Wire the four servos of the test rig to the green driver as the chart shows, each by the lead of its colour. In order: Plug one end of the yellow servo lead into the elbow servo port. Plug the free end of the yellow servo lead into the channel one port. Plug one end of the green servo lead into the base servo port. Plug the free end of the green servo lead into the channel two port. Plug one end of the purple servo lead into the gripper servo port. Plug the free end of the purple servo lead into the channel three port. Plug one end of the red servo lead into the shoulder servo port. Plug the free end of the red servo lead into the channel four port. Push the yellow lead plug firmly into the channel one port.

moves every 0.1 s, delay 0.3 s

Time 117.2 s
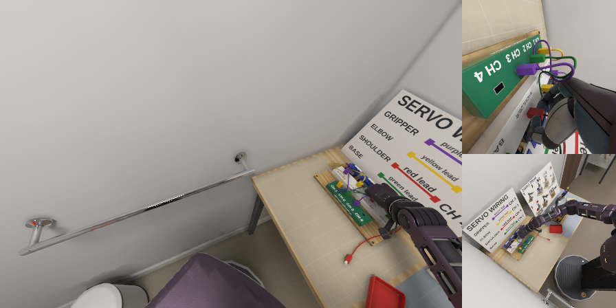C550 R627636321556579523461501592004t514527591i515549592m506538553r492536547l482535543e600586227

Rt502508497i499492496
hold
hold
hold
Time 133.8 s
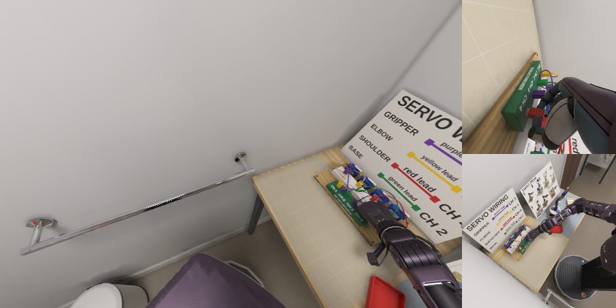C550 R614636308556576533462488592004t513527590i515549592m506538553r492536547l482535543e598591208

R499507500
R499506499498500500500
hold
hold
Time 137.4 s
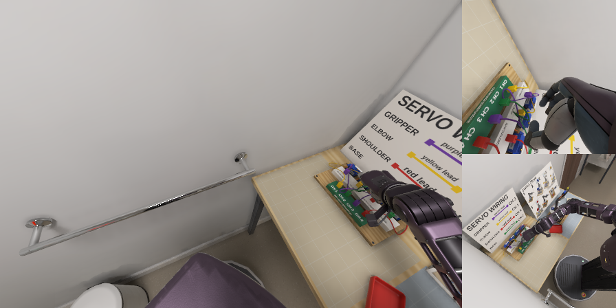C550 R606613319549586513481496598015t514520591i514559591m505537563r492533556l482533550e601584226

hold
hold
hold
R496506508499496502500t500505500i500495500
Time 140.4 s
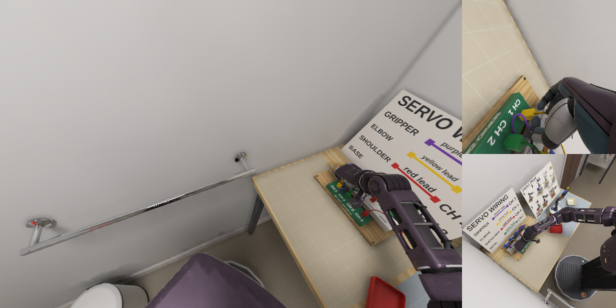C550 R603634336534593514461500592004t514527591i515550592m505536563r492534556l482533551e594587243

R498499500t502516491i503487492l501500498
Rt502515492i502490494m500500497r500500497l501500498
Rt502515492i502491495m500500497r500500498l501500498
R498500501r500500498l500500498
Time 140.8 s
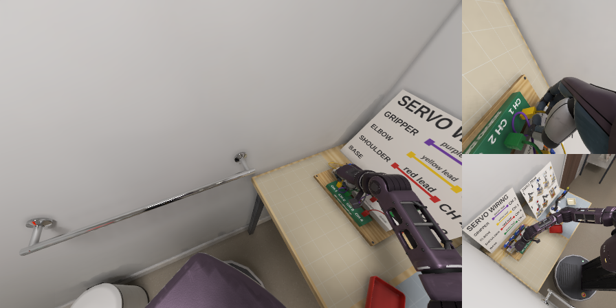C550 R603634336534593514461500592000t515530590i516545589m505536561r492534554l482533549e594587243

R498502500t502513493i502492496m500500497r500500498l500500498
R498504499t500501500i499504502m500500505r500500504l500500503
R498505499t500501501i499504503l500501503
R499507498i499504503r499501503l500500503
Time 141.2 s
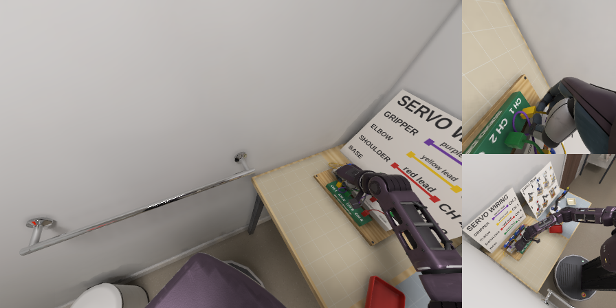C550 R603634336534593514461500592000t515531590i516545590m505536558r492534551l483533547e594587243

R499508498r500500501
R500508498t501502500i499503503
R500508498
Ri499503504
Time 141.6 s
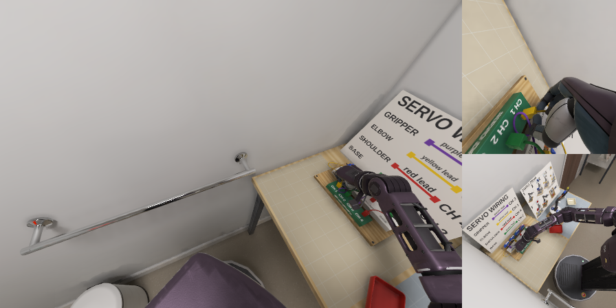C550 R603634335534593515461500592000t514530591i516547590m505536562r492534555l482533550e594588243

Rt501502499
Ri499502505
Rt501500499i499505505
R500503499i498506505
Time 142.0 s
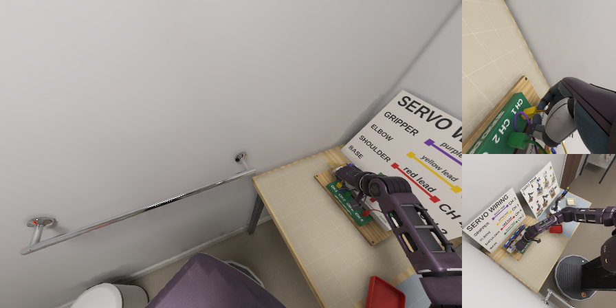C550 R603634335534593515461499592000t514531591i516548590m505536562r492534555l482533550e594588243

R500498499t501497499i498510505
R497494499i498510505
R493491497t500494500i499511502
R488486494501501499500i500503498
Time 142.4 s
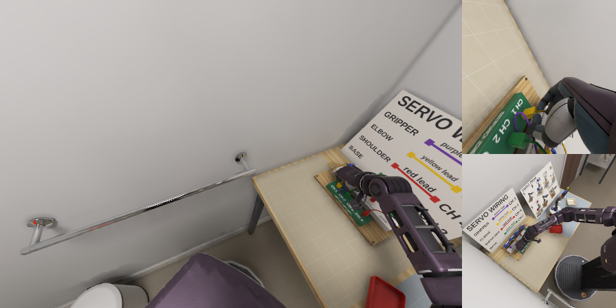C550 R603633335534593515461500592000t515530590i515549592m505536563r492534555l482533550e594588242

R486481489501502498500t499495501i500500497
R484477484501503498500t498489501i499507497
R484474480502505497500
R484472476502507496500t499492501
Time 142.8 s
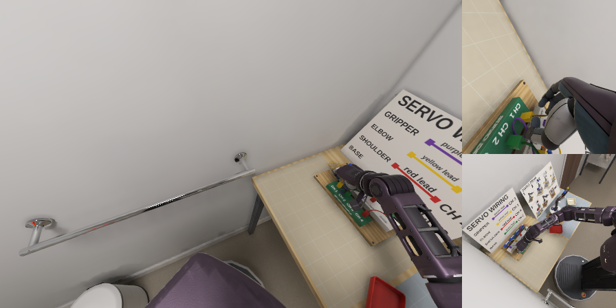C550 R599629333535593515462500592010t515525590i514559594m505536563r492534555l482533550e595587240

R485470474502509495500t500496500e507496482
R486471474502509495500t500498499e507495485
R487474476502508495500e505496488
R490480481502507496500e506493492
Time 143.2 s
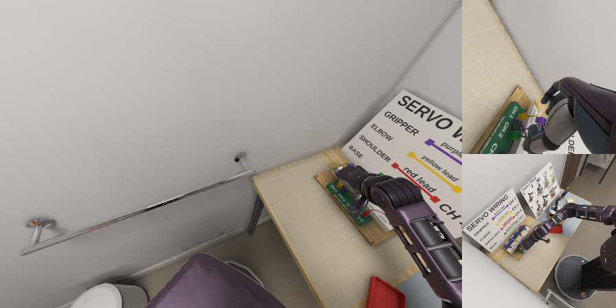C550 R594618324540590514469499595024t513514591i513566591m505536563r492534555l482533550e598587233

R493485486501505497500e508488495
R496491493e506491498
R498497498500501500500e502496500
hold
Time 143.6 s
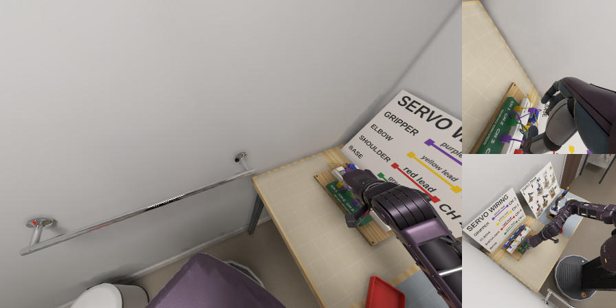C550 R590608314548587513480496598026t513513590i513566591m505536563r492534555l482533550e601585227

hold
hold
hold
hold
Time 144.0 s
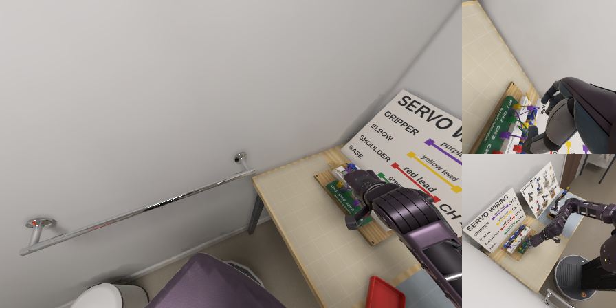C550 R589607313548587512482496598026t513513590i513566591m505536563r492534555l482533550e602583227

hold
hold
hold
hold
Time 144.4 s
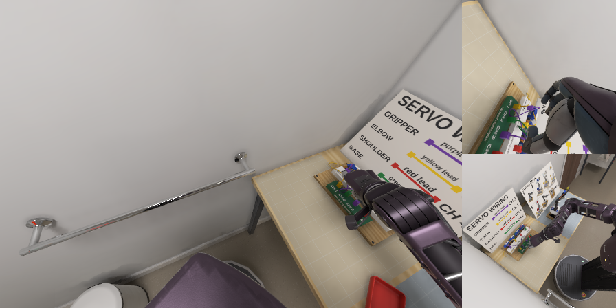C550 R589607313548587512481496598026t513513590i513566591m505536563r492534555l482533550e602583227

hold
hold
hold
hold
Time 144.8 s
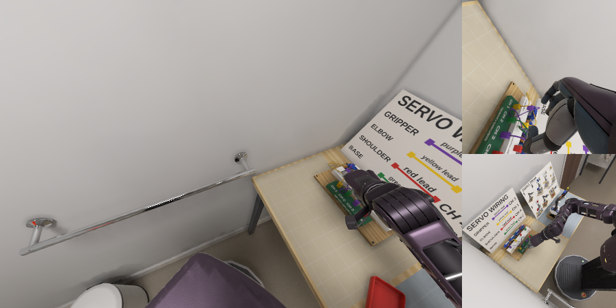C550 R589607313548587512481496598026t513513590i513566591m505536563r492534555l482533550e602583227

done
